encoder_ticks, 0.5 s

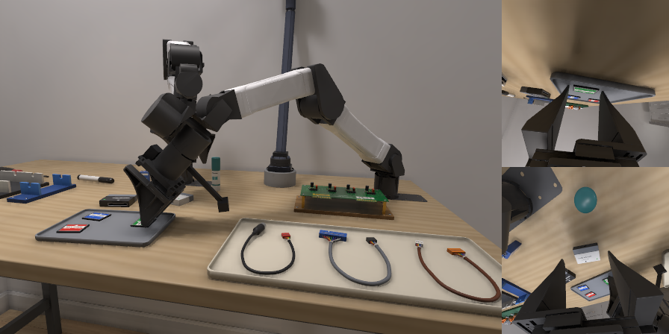R joints 29 -22 125 73 96 46, 192 -210 105, 11 -5 -99, 31 95 -1, 75. L joints 52 58 48 35 70 -24, 408 -208 18, 10 -67 -73, 99 12 2, 54. Camera 938 99 235, -96 -20 -19, -20 98 1
2374,1793,3474,2877,3135,2574,75,2637,2711,2599,2443,2846,1770,54

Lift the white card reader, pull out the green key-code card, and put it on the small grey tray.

2374,1793,3474,2877,3135,2574,75,2633,2689,2521,2549,2842,1761,54
